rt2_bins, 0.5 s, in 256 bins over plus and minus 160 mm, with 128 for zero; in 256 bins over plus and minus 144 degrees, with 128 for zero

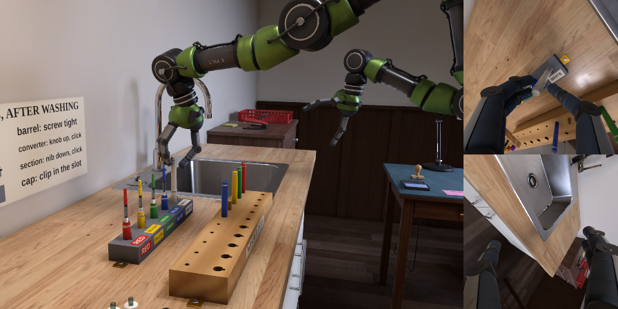R 393 -339 201, 67 -27 -70, 64 -27 72, 126, tips 0 -75 146, 12 74 147, -12 74 147. L 719 118 143, 17 22 -96, -69 -67 -28, 22, tips 0 20 145, 12 -20 147, -12 -19 146. Base. Camera 306 1034 365, 27 -94 -20, -96 -28 2

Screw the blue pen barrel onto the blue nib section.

0 128 128 128 128 128 128 0 128 128 128 128 128 128 128 128 128 123 131 149 127 127 141 210 128 128 128 128 128 128 128 128 128 128 128 128
